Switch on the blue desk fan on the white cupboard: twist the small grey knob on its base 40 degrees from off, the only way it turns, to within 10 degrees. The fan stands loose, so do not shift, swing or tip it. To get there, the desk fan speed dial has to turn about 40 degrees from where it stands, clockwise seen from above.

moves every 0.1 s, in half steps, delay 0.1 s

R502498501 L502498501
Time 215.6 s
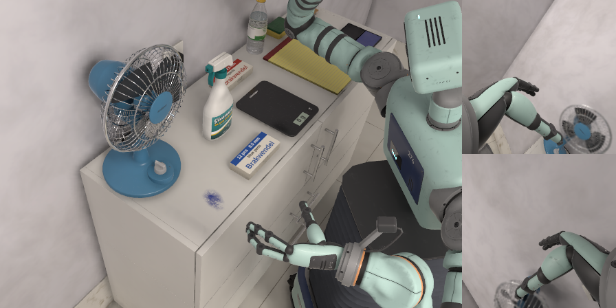C547 R514623492430517430428478566081t513490603i518589604m503590605e564682549 L531653358451509587587499549081t513510603i518411604m503411605e611708308

R500504500e514496514 L500504500e515492488
R498522499e540490536 L498522499e538480471
R496540501501500498500e554494545 L498540499501500498500e547480464
R496550501e550504537 L498550499e541490470
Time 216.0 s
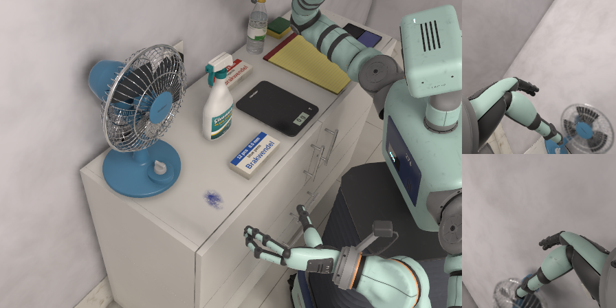C547 R513627492430517431429478566081t513490603i518589604m503590605e568681553 L531657358451509587587498549081t513510603i518411604m503411605e615706305

R497554501e539518527 L498554499e535500479
R504542501e522524514 L502542501e522508485
R508534501e513526507 L506532500e512512490
R510524501e508526503 L508524501499500502500e507514492
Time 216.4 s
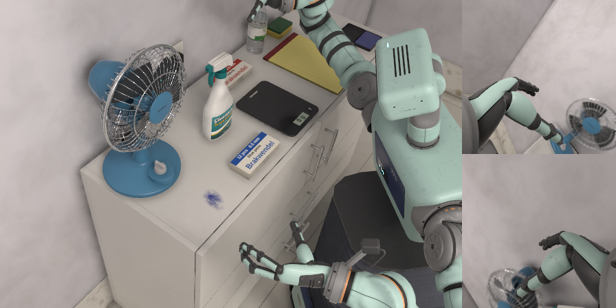C547 R512639492430518431428478566081t513490603i518589604m503590605e577684560 L530668358451509587587497549081t513510603i518411604m503411605e623706300

R513506500499500502500e506514500 L509506503e505508493
R513494500e506502500 L509494503e505498498
Re504498501 Le504494499
R508496503
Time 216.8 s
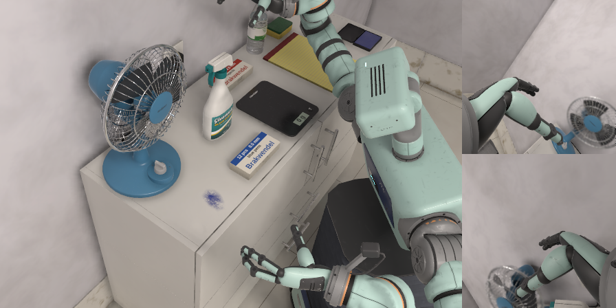C547 R514640492430517430428478566081t513490603i518589604m503590605e578687560 L531670358451509587587498549081t513510603i518411604m503411605e625708298

hold
hold
L500498500m500501500
Li498500500m500513500
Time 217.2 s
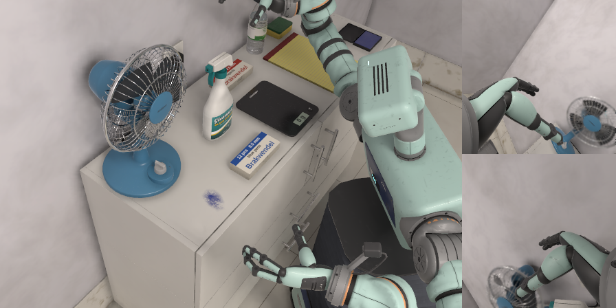C547 R514641492430517430428478566081t513490603i518589604m503590605e578687560 L531670358451509587587498549081t513510603i518411604m503411605e625707298

L504498499499500502500i497500500m500540488
Li496500500m501547471
L502498501i497500500m502536460
Lm502516468
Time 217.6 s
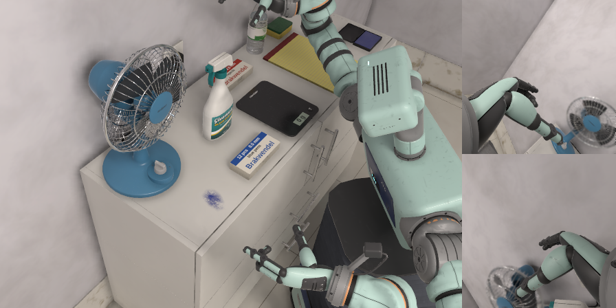C547 R514641492430517430428478566081t513490603i518589604m503590605e578687560 L531670358451509587587499549065t513510603i514411604m504455587e625708298

Li499500500
hold
hold
L489506494503498497500t500499500i500501500
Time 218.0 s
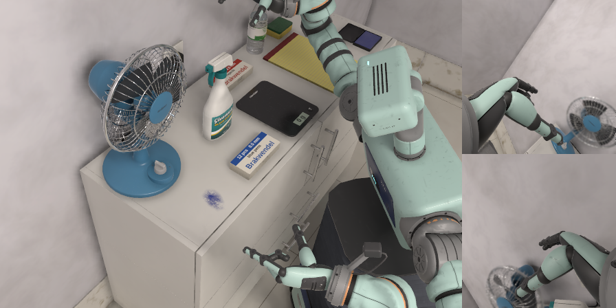C547 R514641492430517430428478566081t513490603i518589604m503590605e578687560 L531670358451509587587499549061t513510603i513411604m505463563e625708298

L474516489505494493500t500491503i500509503m500500499
L458528487506490489500t500498500i500501500m499500500
L443542488507486486500t500495501i500505501
L435552498506486483500t500493501i500506501m500500499
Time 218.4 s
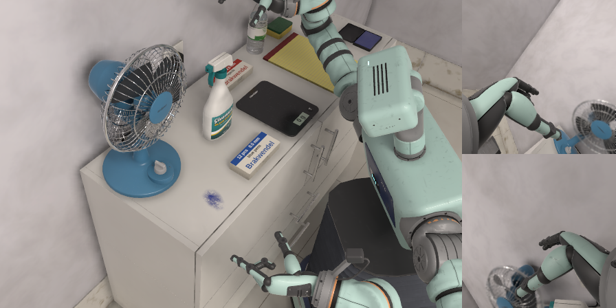C547 R514641492430517431428478566081t513490603i518589604m503590605e578687560 L524675356447509585584491553053t513506604i513416606m505463562e624705298

L433560508507488481500t500498500i500498499m501500500e461440507
Re500500500 L436562519505488480500t500496500i500498499e430500507
L435564532502490482500t500497499i500498498m500500501
L437564552500492481500t500496500i500504499
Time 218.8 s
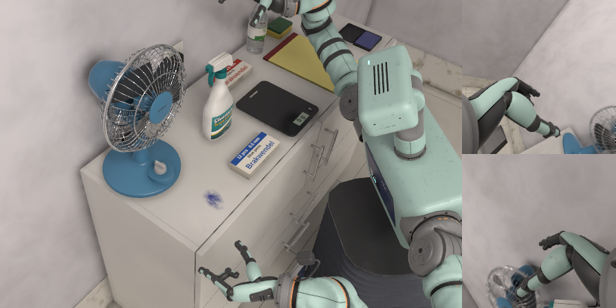C547 R514641492430517431429478566081t513490603i518589604m503590605e578687560 L508689358442513580577478560046t513501605i513422607m506463562e615697299

L440558566498494482500t500496500i500505499
L447552577495496483500t500495500i500502499
L453548583493496485500i500502499
L458544587490496486500t500496500i500503500
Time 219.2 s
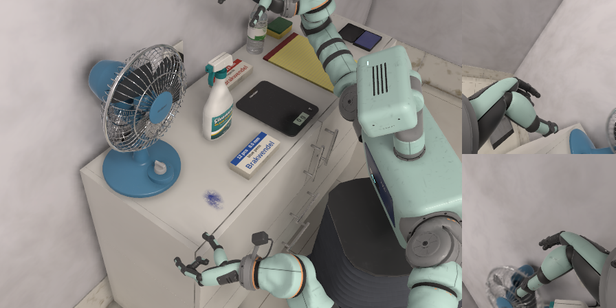C547 R514641492430517431429478567081t513490603i518589604m503590605e578687560 L495703372441522578571469563039t513496605i513426606m505463563e592711306

L461542590488496487500t500496500i500505500
L464538593488498487500t500484499i500516499m500500498
L467534597485498488500t500499500i500501500m500500499
L472530601482498491500m500500501
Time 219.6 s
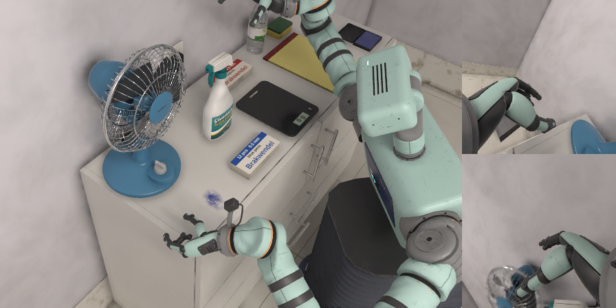C547 R514641492430517431429478567081t513490603i518589604m503590605e578687560 L486713392442535574567468567024t513486604i513436605m505463562e573717319

L478526603481498493500m500500501e431520598
L482524604480498495500e440540614
L486520605477498498500e450550629
L489518607477496500500e463548638
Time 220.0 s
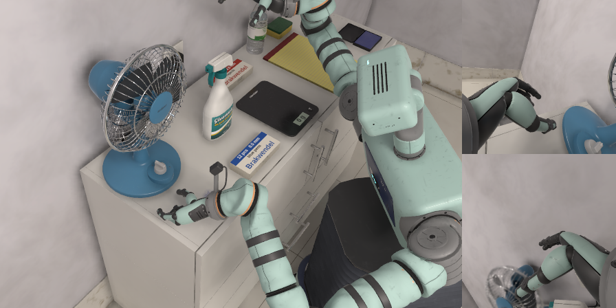C547 R514641492430517431429478567081t513490603i518589604m503590605e578687560 L481720414444548567565475572033t513492605i513430606m505463562e558721340

L491512607475496504500e477540641
L498506599475498506500e488528628
L501504585476498508500e495512602
L502500565482498508500
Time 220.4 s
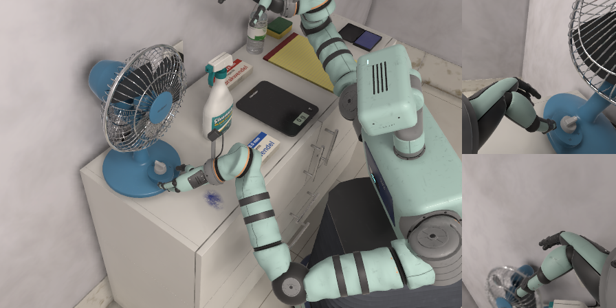C547 R514641492430517431429478567081t513490603i518589604m503590605e578687560 L479723436441558556564490577033t513492605i513430606m505463562e552730369

L505496546488498509500
L506496525494498506500
hold
hold
